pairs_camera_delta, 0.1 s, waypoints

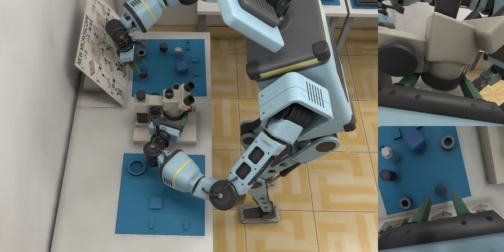R -208 -245 1953, 30 53 79, -2 83 -55, 49. L -56 -55 1797, 32 -73 60, 94 29 -15, 85. Base. Camera 1585, 1 -55 -84

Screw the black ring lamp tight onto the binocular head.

R: position x=+0 y=+0 z=+0 rotation rx=+0.0 ry=+0.2 rz=+0.4 | L: position x=+0 y=+2 z=+1 rotation rx=+1.1 ry=-17.2 rz=-26.3 grip=-3 | base forward=+0 left=-1 turn_left=+0.0
